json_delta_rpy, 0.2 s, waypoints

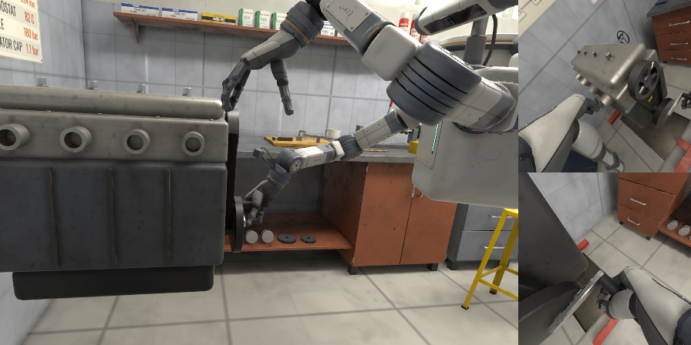R 538 -29 710, 10 66 -75, 68 -59 -43, 0, tips 17 42 125, 21 52 123, 6 35 86, -9 31 83, -21 41 102. L 487 211 1055, 0 0 -100, -100 0 0, 96, tips 15 12 123, 21 -106 124, 4 -106 125, -13 -107 122, -28 -104 102. Camera 377 832 1075, 16 -96 -23, -98 -18 7

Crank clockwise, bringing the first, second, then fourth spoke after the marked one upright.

{"right": {"position": {"x": -3.6, "y": 6.9, "z": -57.0}, "rotation": {"roll": 0.1, "pitch": 0.5, "yaw": 0.0}, "thumb": {"thumb_x": -1.9, "thumb_y": 12.4, "thumb_z": -5.5}, "index": {"index_x": -0.9, "index_y": -4.6, "index_z": -2.3}, "middle": {"middle_x": 0.2, "middle_y": -1.5, "middle_z": -0.4}, "ring": {"ring_x": 0.0, "ring_y": -0.4, "ring_z": 0.5}, "little": {"little_x": 1.0, "little_y": -1.9, "little_z": -2.9}}, "left": {"position": {"x": 1.1, "y": 0.0, "z": -0.3}, "rotation": {"roll": 0.0, "pitch": 0.1, "yaw": 0.0}}}
